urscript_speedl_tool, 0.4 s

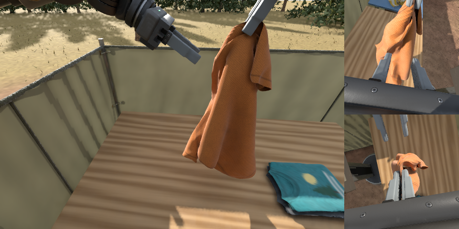R 153 48 364, -42 91 4, 9 0 100, 4. L 48 102 373, 82 57 -8, -9 0 -100, 40. Base. Head -1 36. Camera 1379, 0 59 81, 100 0 0

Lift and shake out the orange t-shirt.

speedl(in_tool([0.000, 0.000, 0.000, 0.00, 0.00, 0.00]), a=5) # right
rq_move(242) # right
speedl(in_tool([-0.009, -0.001, -0.003, 0.00, 0.01, 0.00]), a=5) # left
rq_move(163) # left
set_base([0.000, 0.000, 0.000])
set_head([0.00, 0.00])
